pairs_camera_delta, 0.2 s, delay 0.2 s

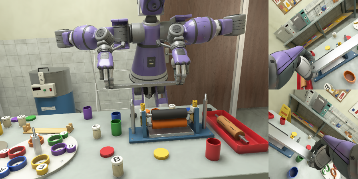R -103 -21 756, 5 96 28, 5 28 -96, 26, tips 15 27 124, 24 68 125, 6 68 125, -10 43 55. L 190 -38 768, 5 96 27, -5 -27 96, 26, tips 15 -27 124, 24 -69 125, 6 -69 125, -10 -43 56. Base. Camera 1190, -5 -96 -28

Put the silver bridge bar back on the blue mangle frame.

R: position x=+72 y=+20 z=-55 rotation rx=-0.2 ry=-0.1 rz=-0.1 grip=-15 thumb thumb_x=+2 thumb_y=+28 thumb_z=-10 index index_x=-2 index_y=-15 index_z=-5 middle middle_x=-1 middle_y=-12 middle_z=-4 ring ring_x=+0 ring_y=+0 ring_z=+0 | L: position x=+71 y=+20 z=-55 rotation rx=-0.2 ry=-0.1 rz=-0.1 grip=-15 thumb thumb_x=+2 thumb_y=-28 thumb_z=-10 index index_x=-2 index_y=+14 index_z=-4 middle middle_x=-1 middle_y=+14 middle_z=-5 ring ring_x=+0 ring_y=+0 ring_z=+0 | base forward=+0 left=+0 turn_left=+0.0
